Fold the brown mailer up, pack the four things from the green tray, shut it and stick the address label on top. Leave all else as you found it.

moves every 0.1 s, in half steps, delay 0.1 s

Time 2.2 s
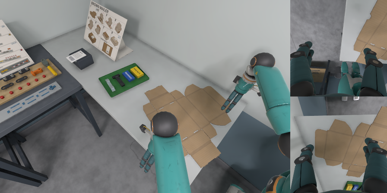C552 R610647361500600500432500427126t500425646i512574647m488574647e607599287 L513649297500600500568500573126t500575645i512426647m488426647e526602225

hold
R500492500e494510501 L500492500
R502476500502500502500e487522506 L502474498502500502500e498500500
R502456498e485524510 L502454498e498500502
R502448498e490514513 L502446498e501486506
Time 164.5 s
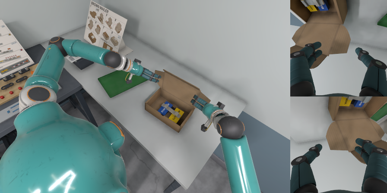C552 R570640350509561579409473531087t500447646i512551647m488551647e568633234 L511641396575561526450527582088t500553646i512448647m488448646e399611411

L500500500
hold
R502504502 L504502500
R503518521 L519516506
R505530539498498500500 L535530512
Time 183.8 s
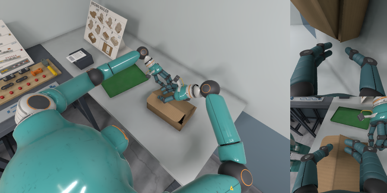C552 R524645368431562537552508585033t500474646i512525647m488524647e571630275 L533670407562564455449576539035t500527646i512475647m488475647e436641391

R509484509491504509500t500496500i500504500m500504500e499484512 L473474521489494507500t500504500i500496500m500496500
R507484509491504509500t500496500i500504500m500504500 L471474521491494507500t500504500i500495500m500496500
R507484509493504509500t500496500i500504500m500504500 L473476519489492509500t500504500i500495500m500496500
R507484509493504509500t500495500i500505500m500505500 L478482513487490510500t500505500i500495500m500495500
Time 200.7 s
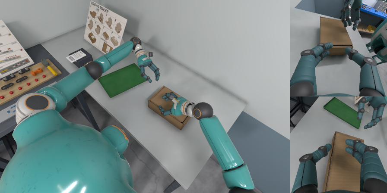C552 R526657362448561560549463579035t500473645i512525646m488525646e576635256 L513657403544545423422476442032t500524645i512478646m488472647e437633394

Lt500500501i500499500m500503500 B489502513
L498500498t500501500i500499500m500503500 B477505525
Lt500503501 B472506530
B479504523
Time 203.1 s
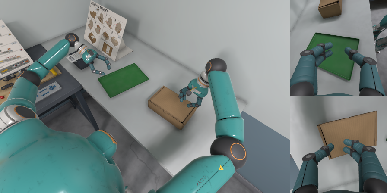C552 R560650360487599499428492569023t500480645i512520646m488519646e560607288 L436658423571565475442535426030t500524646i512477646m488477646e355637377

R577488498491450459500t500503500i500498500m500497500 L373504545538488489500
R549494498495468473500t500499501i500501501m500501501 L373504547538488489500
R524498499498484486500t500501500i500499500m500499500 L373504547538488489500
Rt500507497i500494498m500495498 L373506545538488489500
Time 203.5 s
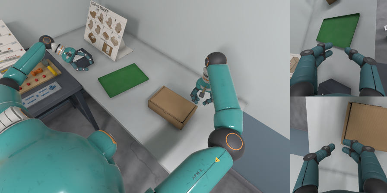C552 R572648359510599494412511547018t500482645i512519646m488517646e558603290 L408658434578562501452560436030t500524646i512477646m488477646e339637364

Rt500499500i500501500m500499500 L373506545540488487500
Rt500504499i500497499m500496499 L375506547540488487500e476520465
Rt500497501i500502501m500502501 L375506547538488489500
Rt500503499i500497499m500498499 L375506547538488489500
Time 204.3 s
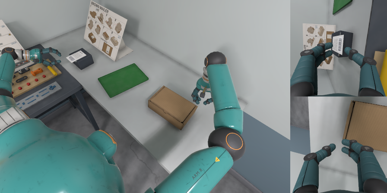C552 R572648359511599494413512547015t500483645i512516646m488515647e558603290 L361659451583540538471591469030t500524646i512477646m488477646e336643357

L500500502
hold
hold
L515516508
L534540520500502500500
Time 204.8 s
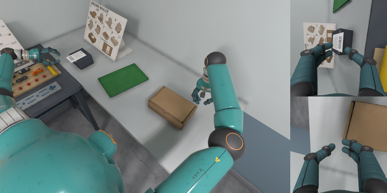C552 R572648359511599494413512547016t500483646i512516646m488516647e558603290 L362660451583540539471591469030t500524646i512477646m488477646e336643358

L541544523
L540530519500502500500
L532516514
L529508512t500498500i500501500m500501500
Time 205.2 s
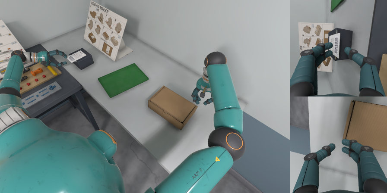C552 R572648359511599494413512547016t500483646i512516646m488516647e558603290 L370667456584540537471591470030t500524646i512477646m488477646e342646362

L519504508t500497499
L509502505t500499500i500500501
Lt500498500i500501500m500501500
Lt500500501
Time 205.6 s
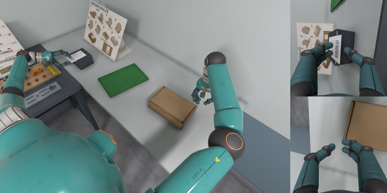C552 R572648359511599494413512547016t500483646i512516646m488516647e558603290 L374668457584540537470591470028t500522645i512478647m488477646e343647363

Lt500497500i500505500m500504500
Lt500497500m500504500
Lt500496499i500502500m500502500
Lt500499500i500501500
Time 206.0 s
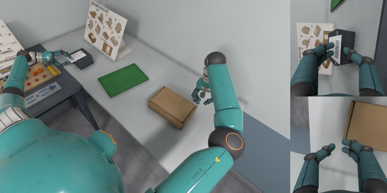C552 R572648359510599494413512547016t500483646i512516646m488516647e558603290 L374668457584540537470591470020t500518645i512482647m488481646e343647363

Lt500499500i500501500
Lt500496499i500504499m500503499
Lt500497500i500503500m500504500
Lt500498499i500502499m500502499
Lt500500501i500500501m500499501
Lt500499500i500501500m500500501
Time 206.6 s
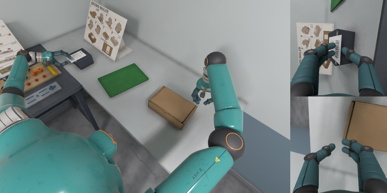C552 R572648359510599494413512547016t500483646i512516646m488516647e558603290 L374668457584540537470591470015t500515645i512485647m488483647e343647363

Lt500497499i500502499m500502500
Lt500497500i500503500m500504500
Lt500499500i500501500m500501500
Lt500501501i500499501
Lt500499500i500501500m500501500
Lt500496499i500503499m500504499
Lt500497500i500505500m500505500
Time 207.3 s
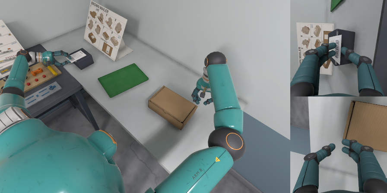C552 R572648359510599494413512547016t500483646i512516646m488516647e558603290 L374668457584540537470591470009t500513645i512487646m488486646e343647363

hold
Lt500499500i500501500m500501500
Lt500500501m500501500
Lt500499500i500501500m500501500
Lt500500501i500500501
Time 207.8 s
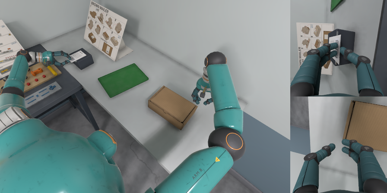C552 R572648359510599494413512547016t500483646i512516646m488516647e558603290 L374668457584540537470591470004t500510645i512490646m488490646e343647363

Lt500495500i500504500m500505500
Li500505500
Lt500497500i500503500m500501500
Lt500497498i500501499m500503498
Lt500496497i500502498m500504498
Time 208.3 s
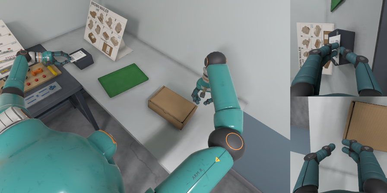C552 R572648359511599494413512547016t500483646i512516646m488516647e558603290 L373668457584540537471591470000t500509646i512493647m488490647e343647363

Lt500494497i500504498m500506498
hold
hold
L493492493
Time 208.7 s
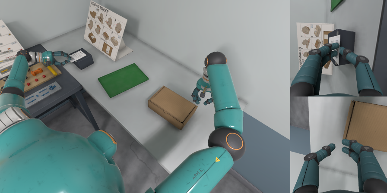C552 R572648359510599494413512547016t500483646i512516646m488516647e558603290 L374668457584540537471591470000t500508645i512493646m488491647e343647363

L486478486i500503499
L478462479t500495498
L477448477t500497499m500503499e466478480
L479440477
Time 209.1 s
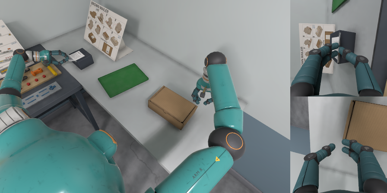C552 R572648359510599494413512547016t500483646i512516646m488516647e558603290 L370662454584540538470591470000t500507645i512493646m488492647e338644359

L483438476
L503444472
L529452465
L564466458
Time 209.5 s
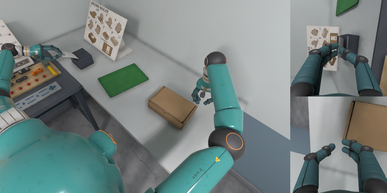C552 R572648359510599494413512547016t500483646i512516646m488516647e558603290 L370649448584540538470590469000t500507645i512493646m488492647e332642353

L593476451
L603480450500498498500e484518464
L605478449
L605480449i500504499
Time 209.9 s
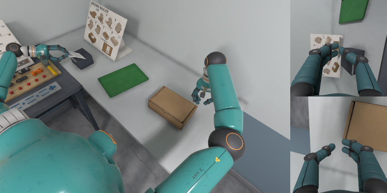C552 R572648359510599494413512547016t500483646i512516646m488516647e558603290 L390644438583540539471591469000t500507645i512493646m488492647e328646346

L605480449t500496499m500503499
L605482449500500500500
L603486448e495476509
Re500494498 L605494449t500497499i500503499
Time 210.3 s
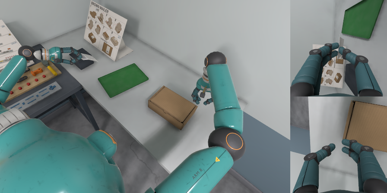C552 R572648359511599494413512547016t500483646i512516646m488516647e558603290 L413640427583540539471591469000t500507646i512493647m488492647e327643346

L605500449
L605502449500498500500
L607508449t500497498i500504498e524474547
L607508449e541496556
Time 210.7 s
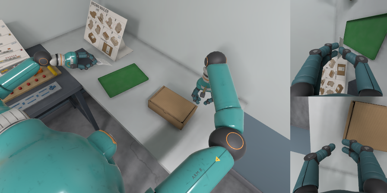C552 R572648359511599494413512547016t500483646i512516646m488516647e558602290 L437640415582540540471591469000t500507646i512493647m488492647e330636354

L605506449e559522560
L605506449e577544562
L605506449498498500500t500496499e595556560
L607506449i500503499
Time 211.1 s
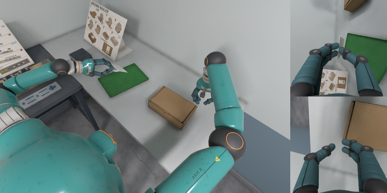C552 R572648359511599494413512547016t500483646i512516646m488516647e558603290 L461642404582540540471591469000t500507645i512494646m488492647e347644368

L607504447
L607508447t500497499
L605506449
L605502449500498500500
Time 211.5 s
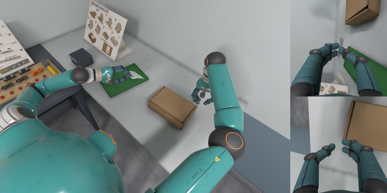C552 R572648359511599494413512547016t500483646i512516646m488516647e558602290 L485643393582540541472591468000t500507646i512494647m488492647e375655376

R500500500 L605498447
L605496447
L605496449
L605496449
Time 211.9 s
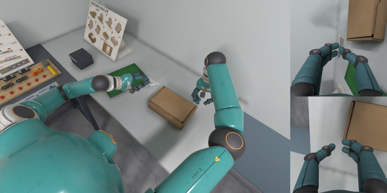C552 R572648359511599494413512547016t500483646i512516646m488516647e558602290 L508643382582540542472591468000t500507646i512494647m488492647e404659377

L605496447502498500500
L599500448e606490473
L587506450e586488472
L555518461
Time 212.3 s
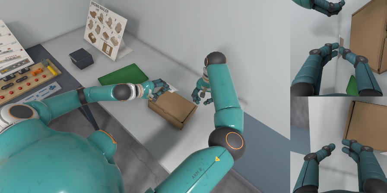C552 R572648359510599494413512547016t500483646i512516646m488516647e558603290 L531643371581540543473591468000t500507646i512494647m488492647e428657371

L519524474i500504498
L501520488m500502499
hold
L500502500i500503499
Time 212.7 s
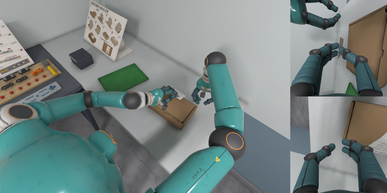C552 R572648359511599494413512547016t500483646i512516646m488516647e558602290 L536646366581539543473591468000t500507646i512494646m488492647e430659368

Lm500503499
L500504502
L501518506
L503534508
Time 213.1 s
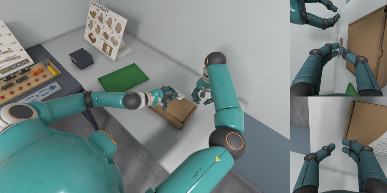C552 R572648359510599494413512547016t500483646i512516646m488516647e558602289 L536647366581539543473591468000t500507646i512494647m488492647e429660368

R498502502 L500538504498500502500
R493504507 L496534498496500503500
R479510520 L493530493493500505500
R466514532 L491530489493500505500
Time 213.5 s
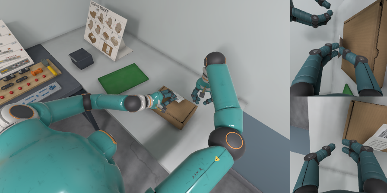C552 R571648360510599494413512547016t500483646i512516646m488516647e557603291 L536655366581542542471590466000t500507646i512494647m488492647e427664366

R461518539 L491526489495500505500
R459520541 L491520491495500505500
R457520541 L495514495
R457522541 L498506498
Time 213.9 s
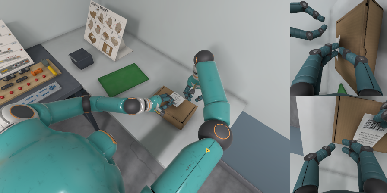C552 R562653369510599494413512547016t500483646i512516646m488516647e550605300 L534661364579547540468587462000t500507646i512494647m488492647e425666365

R458528533
R461536523
R468540514
R477538507
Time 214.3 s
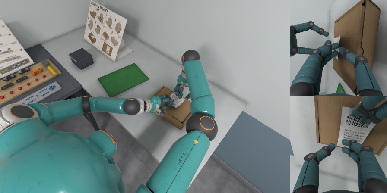C552 R553659376511599494413512547016t500483646i512516646m488516647e544609305 L534661364579547540468587462000t500507646i512494647m488492647e425666365

R486532502
R494526499 Lt500498499m500502499
R500522498 Lt500498499i500501499m500499500
R502522496i500505503 L500500500498500500500t500499500i500500499
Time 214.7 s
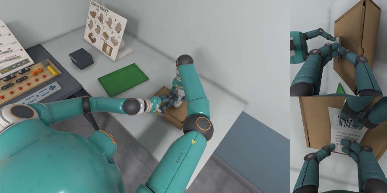C552 R550664376510599495412512547013t500483646i512512644m488514646e544611305 L534661364579547540468587462000t500509646i512493647m488494646e425666365

R504522497 Lt500501500i500498500m500496501
Ri500508504m500504502 Lt500502499i500497500m500495500
Ri500509505 Lt500503499i500496500m500494500
Ri500511505m500505503 Lt500505499i500495500
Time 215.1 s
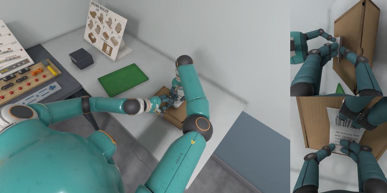C552 R550665377510599495412511547012t500483646i512510644m488513645e544612305 L534661364579547540468586461004t500512647i512491647m488489647e425666365

Ri500512506m500506503 Lt500504498
Ri500513506m500507503 Lm500499500
Ri500514506m500507503
Ri500515506m500507503 Lt500501499i500498500m500499500
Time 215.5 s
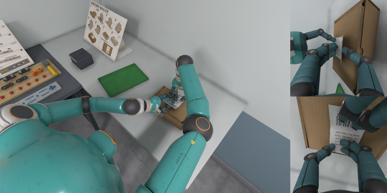C552 R550664377510599495412511547012t500483646i512511644m488514645e544612305 L534661364579547540468586462014t500517645i512487647m488486647e425666365

Ri500516507m500508504
Ri500517507 Lt500500499
Ri500517507 Lt500499500
Ri500518506m500508503 L500498500t500498500
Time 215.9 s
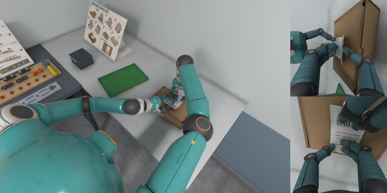C552 R550664376510599495412511547014t500483646i512512645m488515647e544611305 L534661364579547540468587462016t500518645i512485647m488485647e425666365

Ri500519506
Lt500497500
Ri500520506m500508503
R502520498i500521506 L498498498
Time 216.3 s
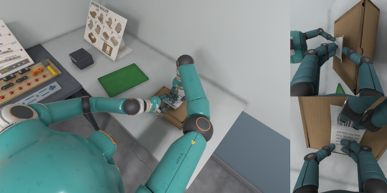C552 R550664376510599495412511547014t500483646i512513646m488515647e544611305 L533661364579547540468587462015t500517646i512485647m488485647e425666365

R502514498m500508503 L495500495500500502500m500499500
R500514498i500522506 L493500493498500502500t500498499
R500514498m500507502 L493498493498500502500e500494504
R498514500i500521505 L491496491498500502500t500497498
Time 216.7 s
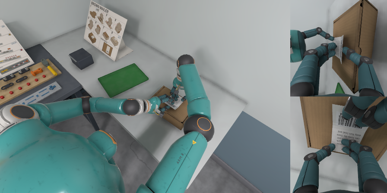C552 R551664376510599494412511547017t500483646i512515647m488518648e544611305 L533662363578548540467586461016t500518646i512485647m488485647e425666365

Rm500505501 L489496489498500502500i500499500
L489500489496500501500
Ri500516503m500501499 L491500489496502501500
Rm500499499 L489500489496502503500t500498499
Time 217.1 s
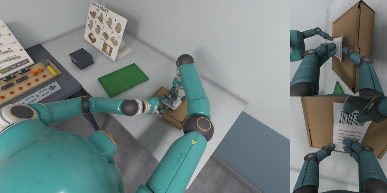C552 R550663376510599494412511547021t500483646i512520648m488522648e544611305 L531661361578550539466585459014t500516645i512484647m488484647e425666365

Ri500514503m500497499 L489504495t500501501
Ri500513503m500495499 L487502490496500503500
L485502488495500505500
Ri500512503 L487502488495500505500
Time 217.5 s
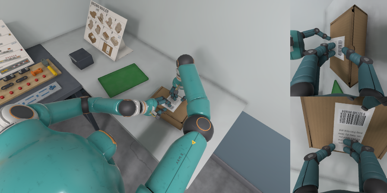C552 R550664376510599494412511547019t500483646i512519647m488518647e544611305 L527661358576553537463582457015t500517646i512484647m488484647e424666365

Ri500511503 L493502491496500503500
L496502498
Ri500510503
hold
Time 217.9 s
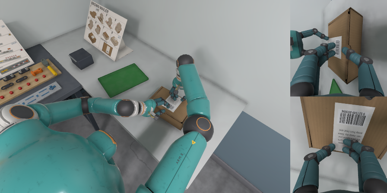C552 R550664376510599494412511547018t500483646i512519647m488517647e544611305 L526661357575555536462581455015t500517646i512484647m488484647e424667364

Ri500509503
hold
Ri500508503
L504502502
Ri500507503
Ri500507503
Ri500506503 L502502502
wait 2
